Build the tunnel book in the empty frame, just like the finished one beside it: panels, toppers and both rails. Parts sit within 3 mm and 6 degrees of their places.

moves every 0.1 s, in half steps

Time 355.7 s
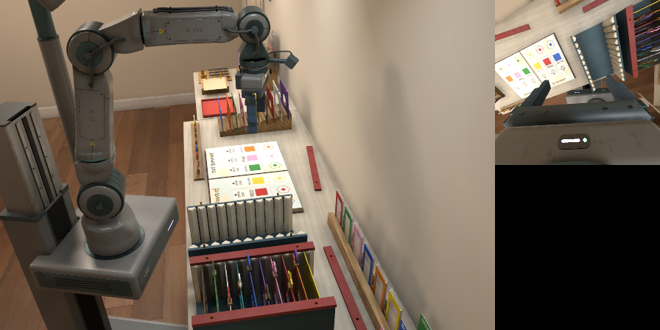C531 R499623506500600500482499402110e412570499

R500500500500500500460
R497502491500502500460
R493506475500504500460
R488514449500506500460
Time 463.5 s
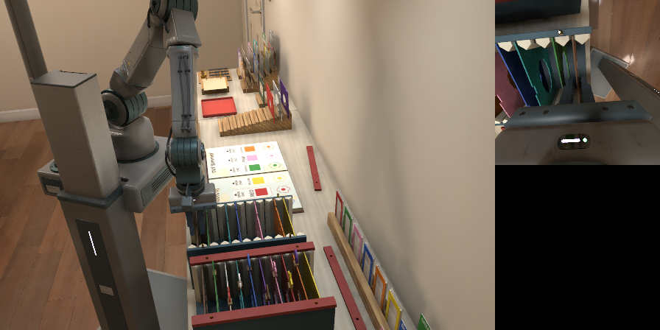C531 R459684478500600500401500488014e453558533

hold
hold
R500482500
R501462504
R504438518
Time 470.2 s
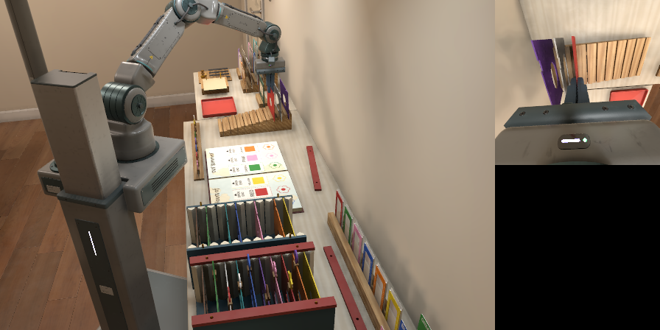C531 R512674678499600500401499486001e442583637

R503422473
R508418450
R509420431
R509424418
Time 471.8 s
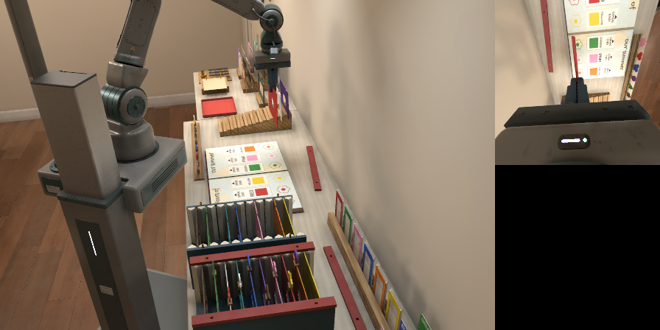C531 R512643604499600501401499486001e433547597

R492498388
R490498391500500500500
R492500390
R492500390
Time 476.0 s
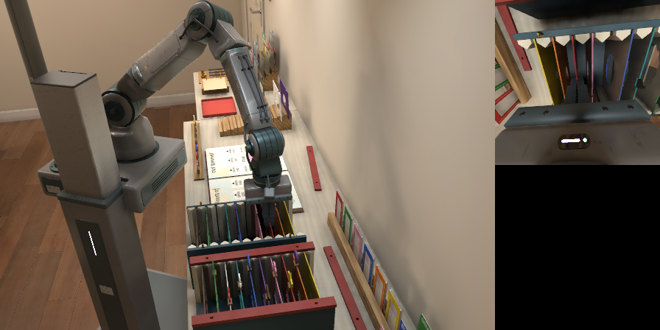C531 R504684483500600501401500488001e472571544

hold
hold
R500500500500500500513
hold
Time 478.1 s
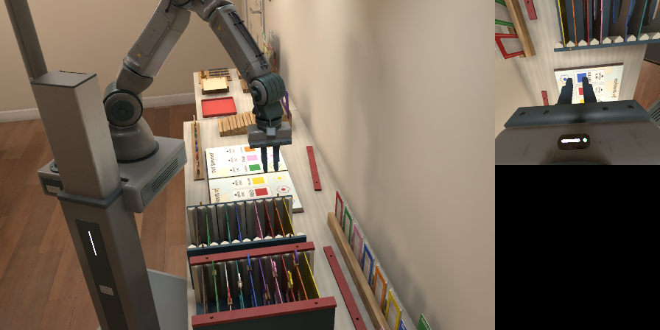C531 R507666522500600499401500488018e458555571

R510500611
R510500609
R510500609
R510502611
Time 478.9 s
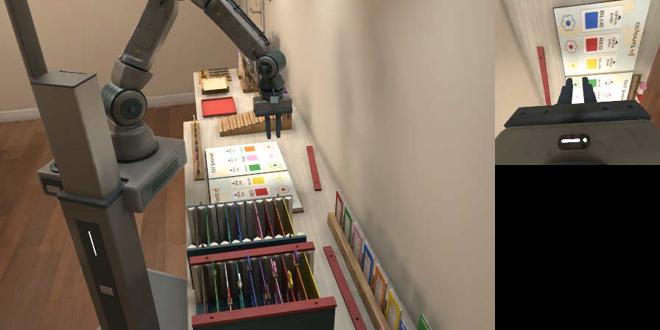C531 R511666569500600500401500487018e447552593

R510500611
R510500611
R510500609
R510502609
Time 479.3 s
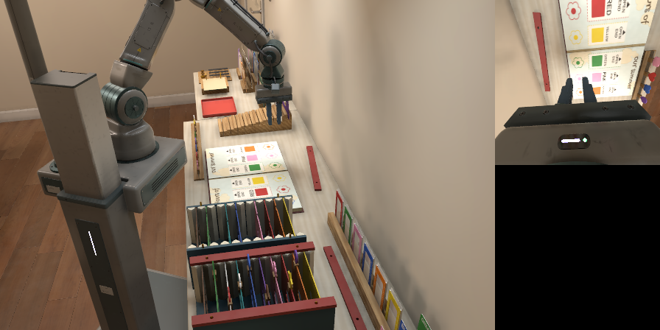C531 R513666593500600500401500487018e444554603

R510500611
R510500609
R510500609
R510502609
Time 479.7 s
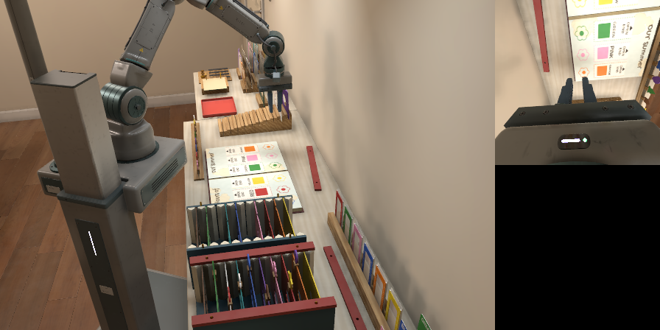C531 R515666617500600500401500487018e441559613

R512502610
R510500609
R510500609
R510500609
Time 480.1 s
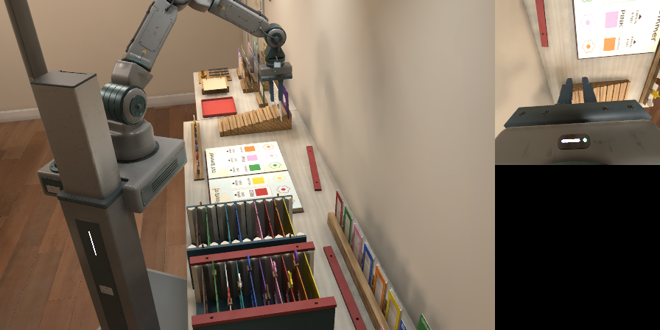C531 R517666641500600500401500487018e441566623

R510502609
R510502609
R510500609
R511500607
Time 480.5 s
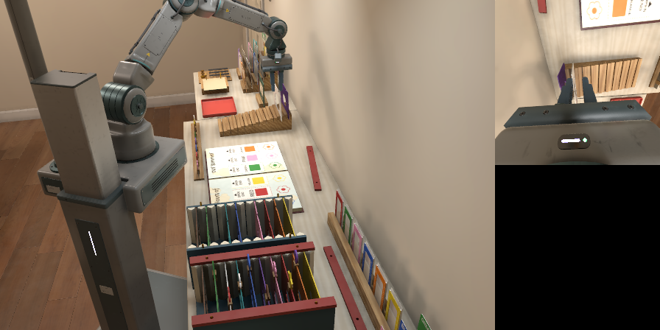C531 R518666665500600500401500487018e442576631

R510500598
R508500574
R504500547
R502500523
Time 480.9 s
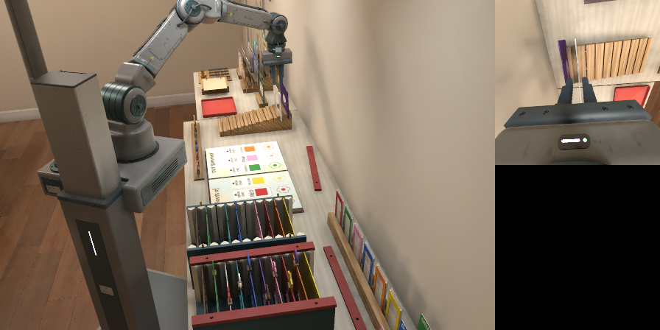C531 R519666679500600499401500487018e446586637

hold
hold
R500500500500498500500
hold
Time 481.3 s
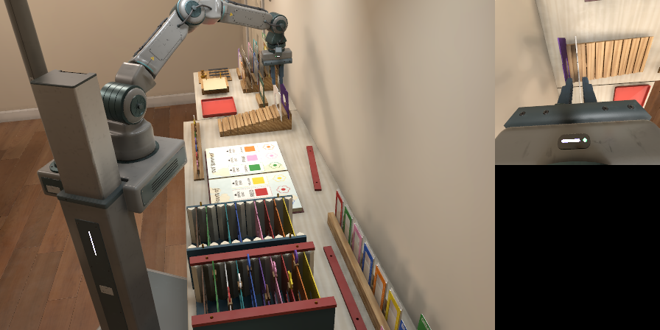C531 R520666679500600500401500486018e446586637

hold
hold
R502506499
R500516500
R500530500501500502500
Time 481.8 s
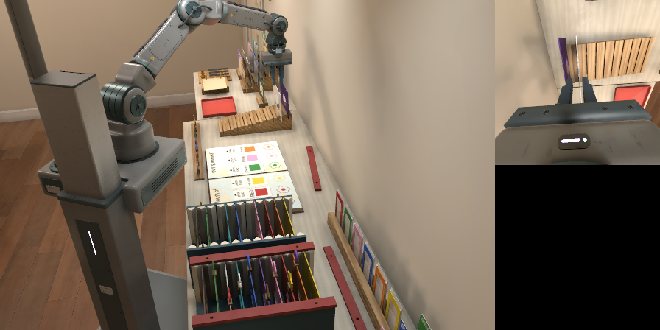C531 R520668679501600500401501486018e446587637

R500538500
R502534499
R500524500
R498512501
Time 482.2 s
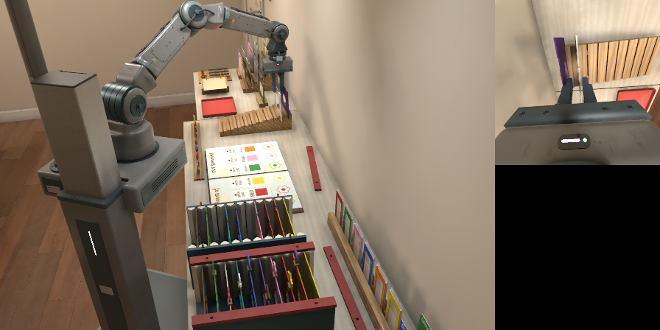C531 R520675679500600500401500486018e447590638

hold
hold
R500498500500500500482
hold
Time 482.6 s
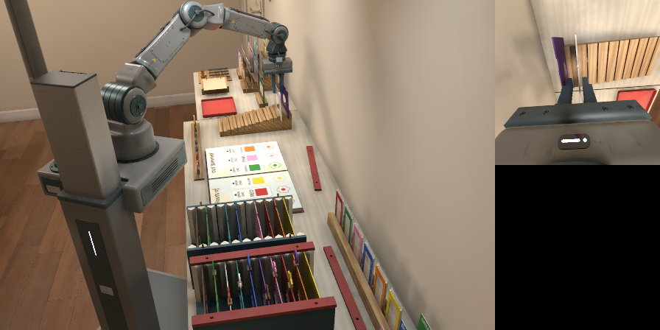C531 R520675679500600500401500486013e447590638

hold
hold
hold
hold
R500482500
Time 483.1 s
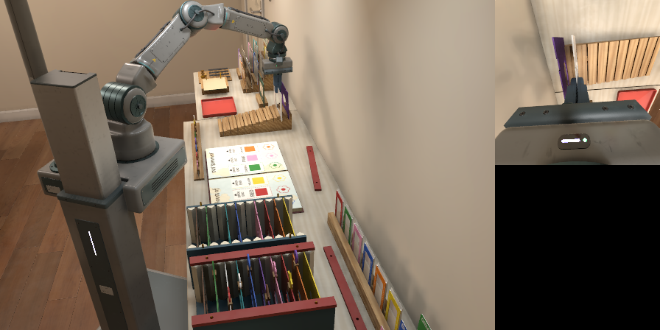C531 R520675679500600500401500486001e447590638

R499462498
R501438485
R504422469
R508416446e486448473
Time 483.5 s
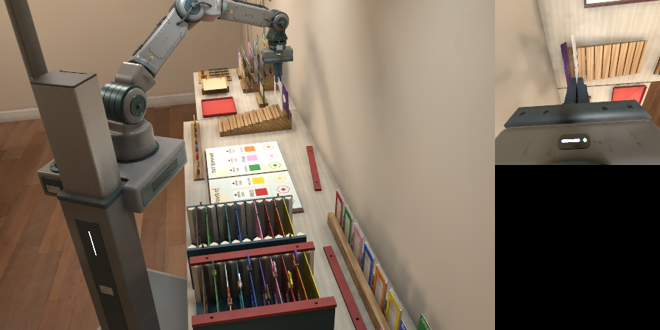C531 R520661675500600500401500486001e446584635

R510420426
R507428414
R507436408
R504452401
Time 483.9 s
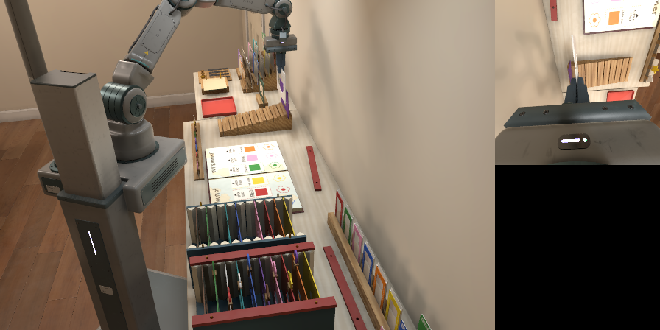C531 R522646656500600500401500486001e443571627

R500468394
R496482389
R493492388
R492500388
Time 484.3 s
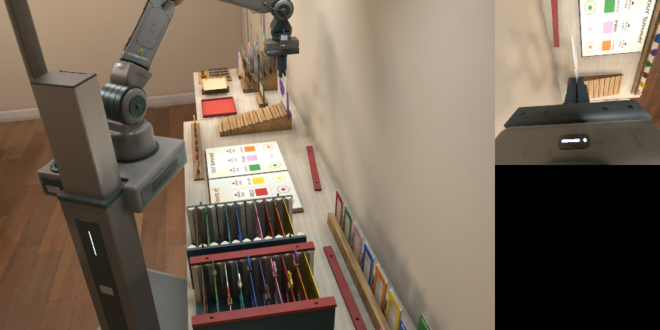C531 R521643632500600500401500486001e440560616

R492500388
R491498386
R492498388
R493500388
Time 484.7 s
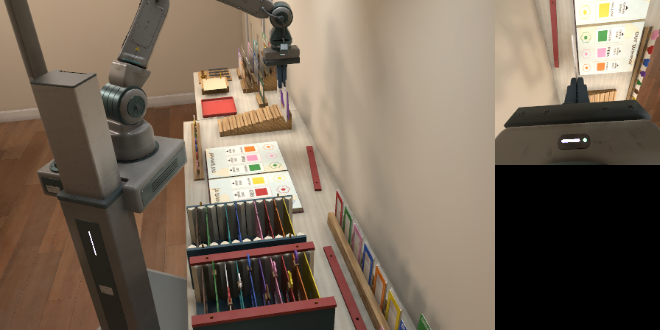C531 R520643608500600500401500486001e438553606

R493500388
R491500386
R491500386
R492498388
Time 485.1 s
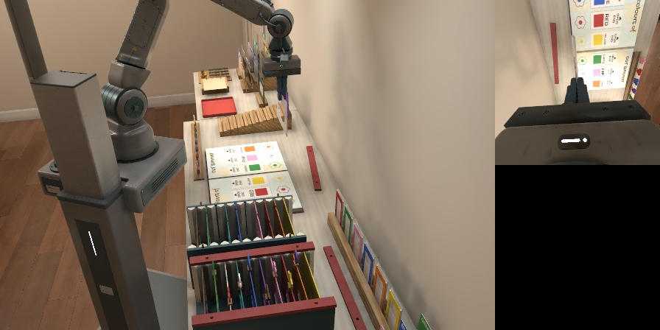C531 R518643583500600500401500486001e439549597

R492498388500502500500
R490500389
R489500387
R485500388
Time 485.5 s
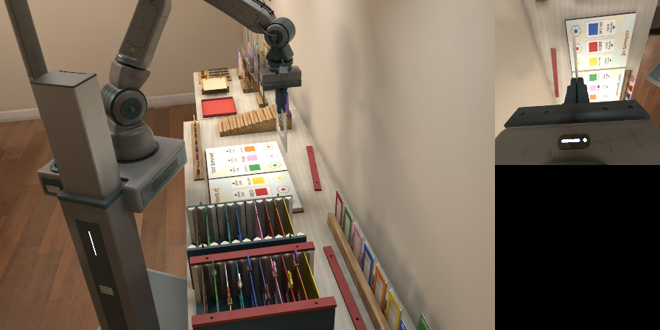C531 R517643562500600501401500487001e442548588

R479500389
R471498391
R466498393
R460500395
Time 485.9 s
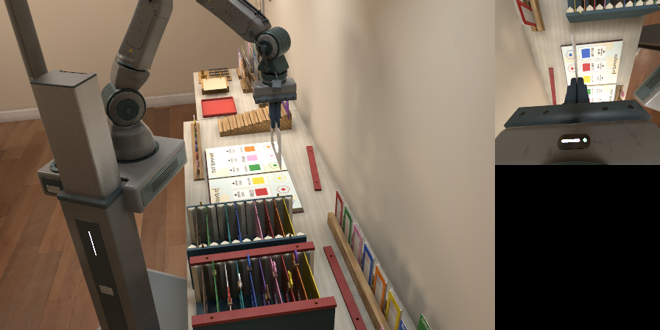C531 R510643536500600501401500487001e444547579

R454500396498500501500
R447500400
R442500404e499498468
R438500405
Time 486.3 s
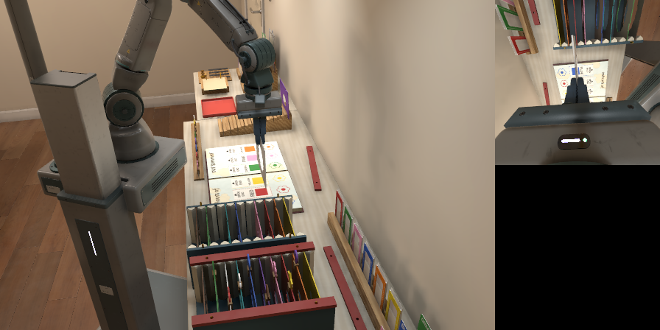C531 R499643514500600500401500487001e444546571

R435498409
R431498410
R428500411500502500500
R428500413
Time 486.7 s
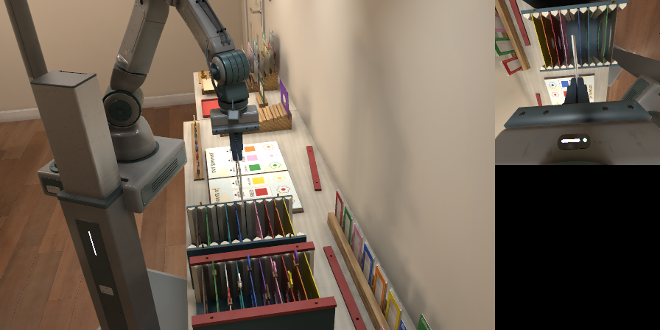C531 R484643495500600501401500488001e443546562

R431502414
R439512426498500501500
R451524441
R473532465
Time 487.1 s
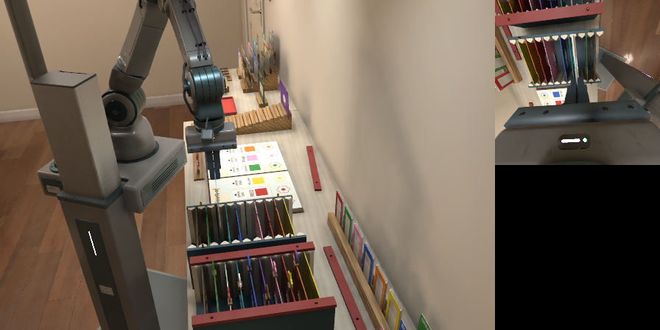C531 R472646480500600500401500488001e444547553

R488534485
R497522497
R500508500
hold
hold
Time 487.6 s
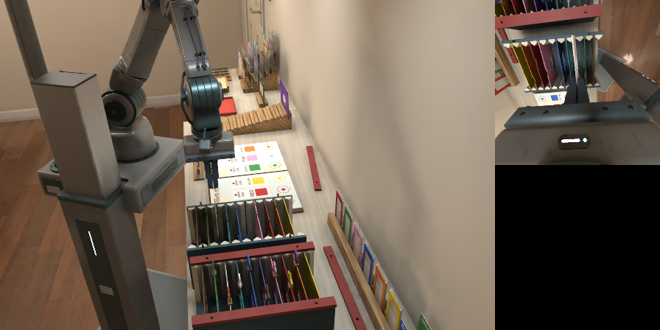C531 R472650479500600500401500488001e447549551

hold
R500510500
R499522503
R499532503
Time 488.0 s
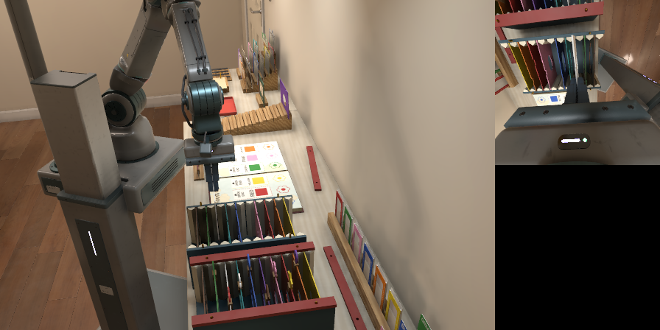C531 R472653479500600500401500487001e448549551

R500538500
R500548500
R500558500
R499570498
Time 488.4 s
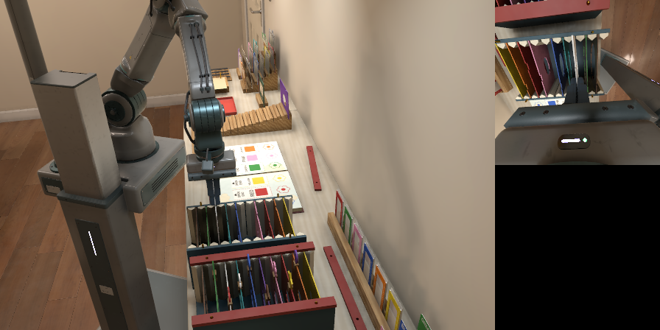C531 R472665479500600500401500488001e452553547

R500578500
R500578500
R500572500
R498554501
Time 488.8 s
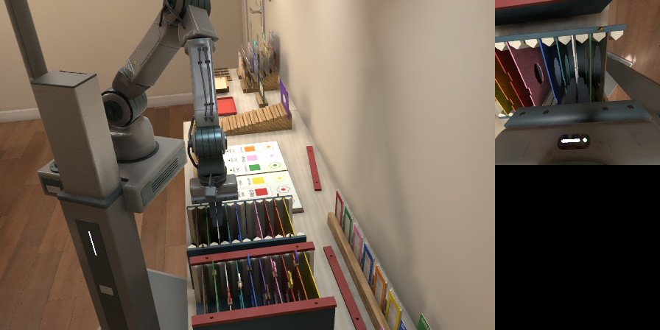C531 R472681479499600500401499488001e459560541

R498534501
R498516501
hold
R500500500
hold
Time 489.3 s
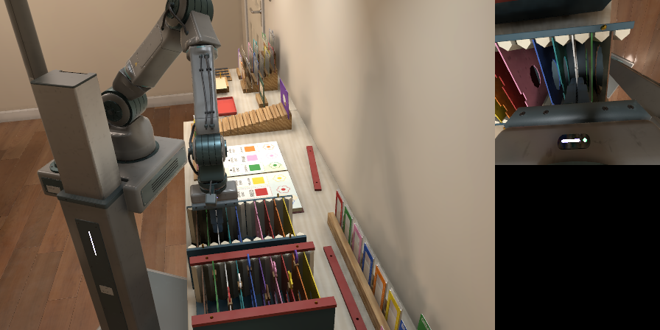C531 R471684479500600500401500488001e461562539

R500500500500500500513
hold
hold
hold
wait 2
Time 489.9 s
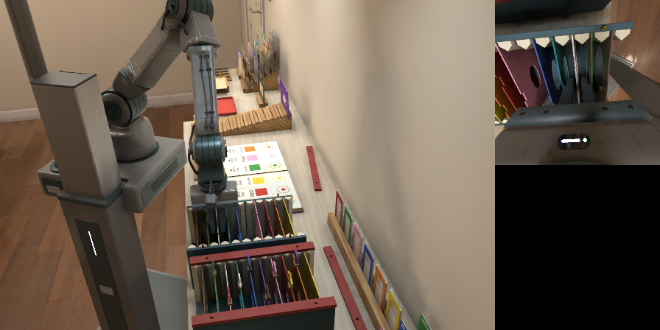C531 R471684479500600500401500488014e461562539

R500482500
R501462502
R503438514
R508424529
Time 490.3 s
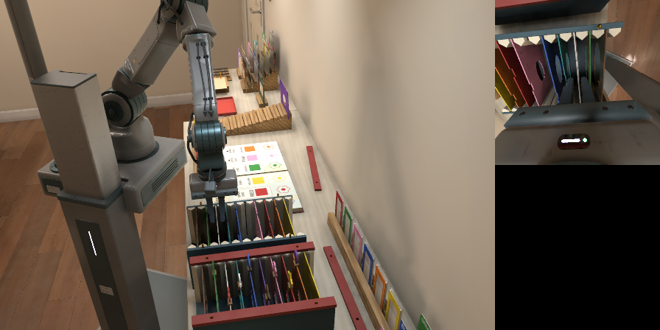C531 R472674481500600500401500488014e458558543

R520422550
R533434569500500500504
R548460580
R558486585
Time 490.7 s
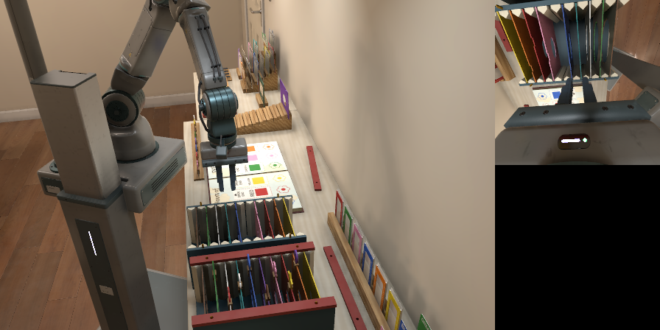C531 R480663496500600500401500488018e450550557

R564498588
R564500589
R562500590
R562500590
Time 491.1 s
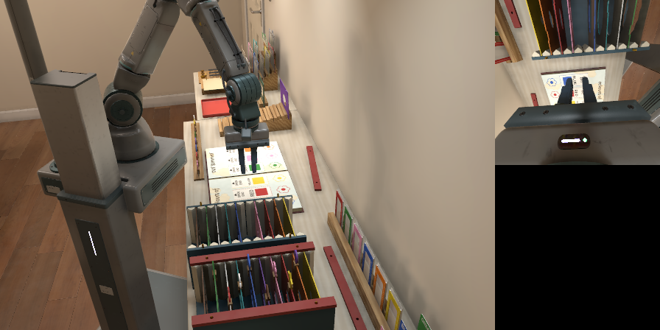C531 R493663516500600500401500488018e450550568

R562500590
R560500591
R557500592
R554500595
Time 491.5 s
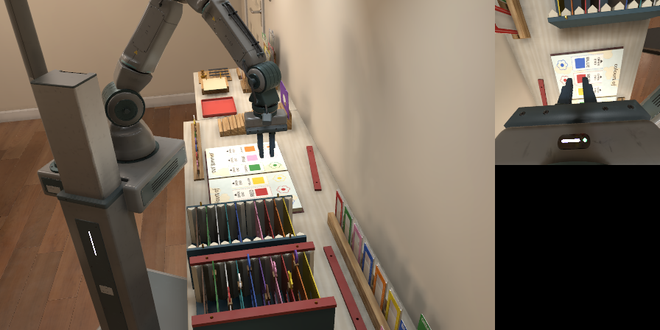C531 R506663536500600500401500488018e451551578

R550500597502498499500e504512552
R544500599
R540500600
R535502602
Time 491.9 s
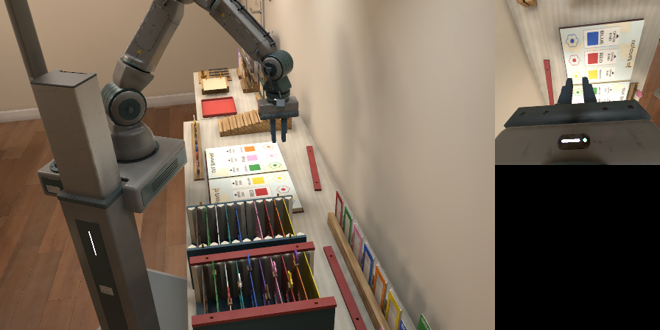C531 R515663557500600500401500487018e452554589

R530500606
R526500608
R522500607
R519500606
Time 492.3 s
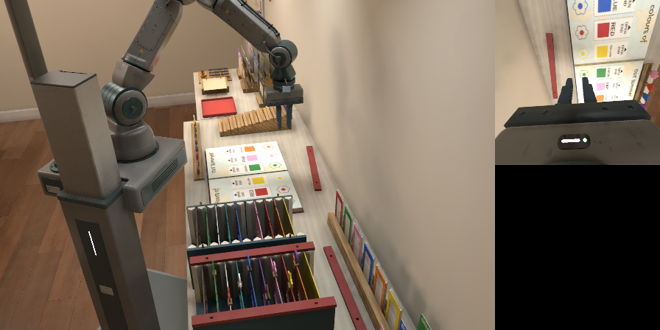C531 R520663580500600500401500487018e450557600

R513500608
R510500609
R510500609
R507500608
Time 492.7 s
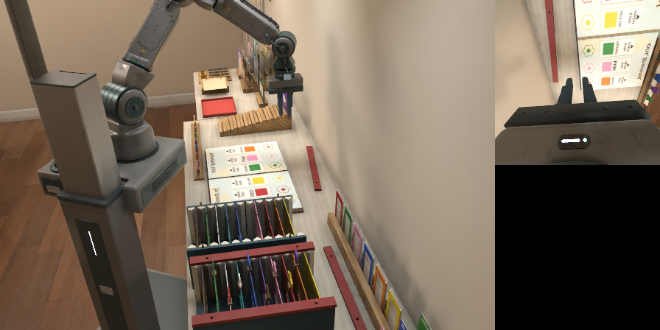C531 R522663604500600500401500487018e447560609

R507500608
R507500608
R509500607
R509500607500498500500
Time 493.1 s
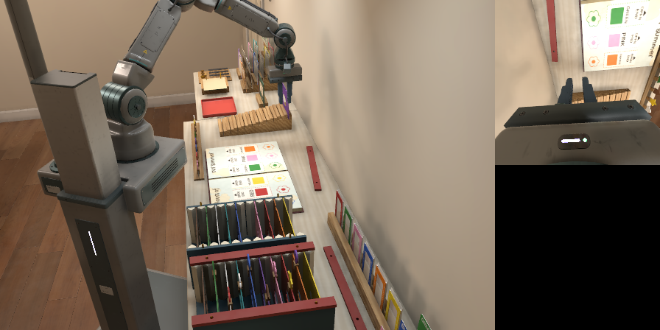C531 R524663627500600500401500487018e445565618

R507500608
R508500610
R508500610
R509500607
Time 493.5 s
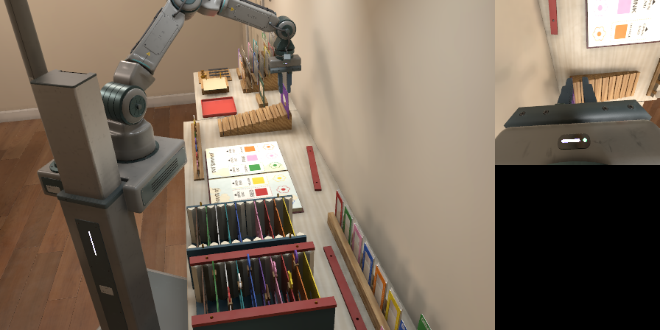C531 R525663651500600499401500486018e446574627

R509502607
R507502608
R506500604
R506502593
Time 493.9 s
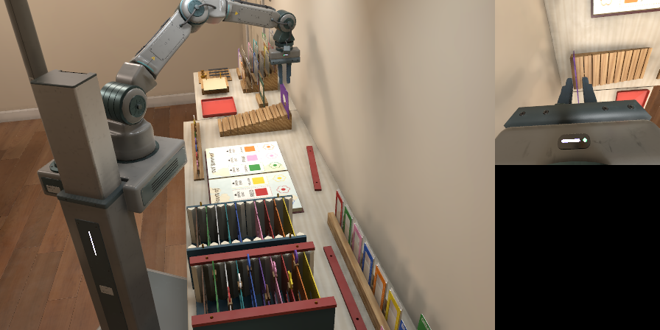C531 R526663674500600499401500486018e449586634

R507512566
R504520535
R502514512
hold
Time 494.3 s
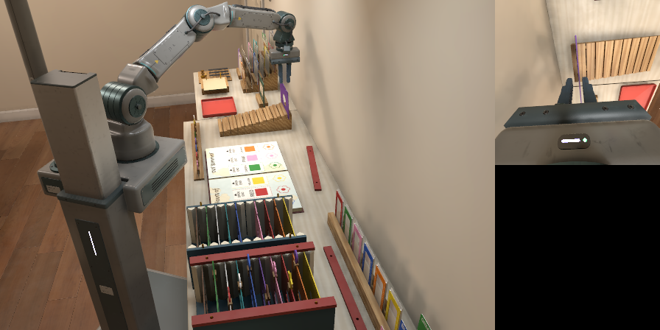C531 R527666681500600500401500486018e453594636

hold
hold
R500500500
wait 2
R500516500
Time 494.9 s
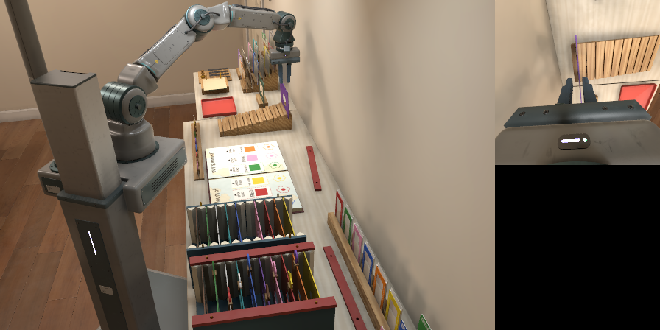C531 R527666681500600500401500486018e453593636

R499530498
R499538498
R500534500
R500522500
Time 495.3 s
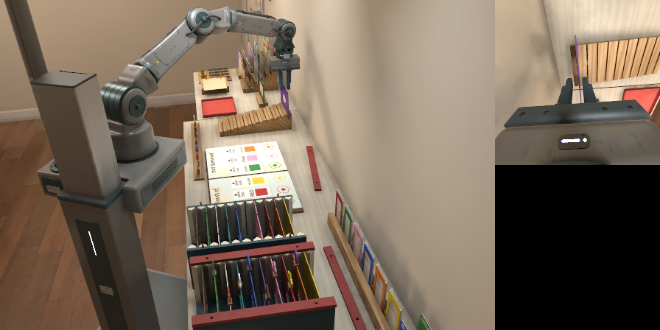C531 R527674680500600500401500486018e453596637

hold
R499500498
R499500498500500500482
hold
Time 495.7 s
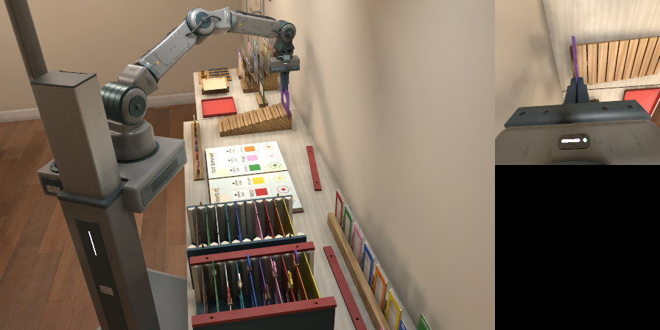C531 R527674680500600500401500486001e453596637

hold
hold
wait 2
R500484500
R499464498
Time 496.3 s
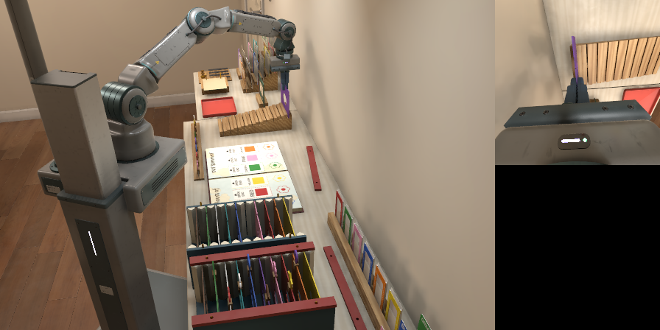C531 R527672680500600500401500486001e453596637

R502440489e493474492
R503426473e491462486
R506422451e487448477
R508424429e487440471
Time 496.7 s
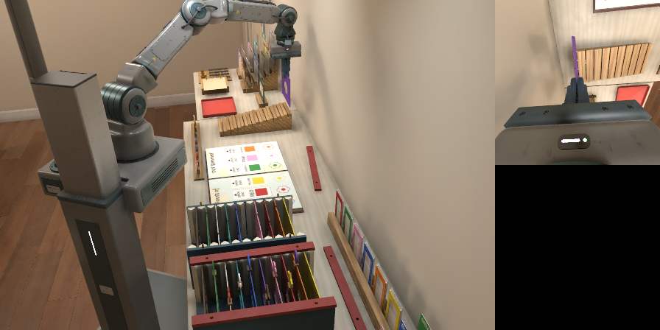C531 R528657673500600500401500486001e451588634

R508430416
R506438411
R500452404
R493466398
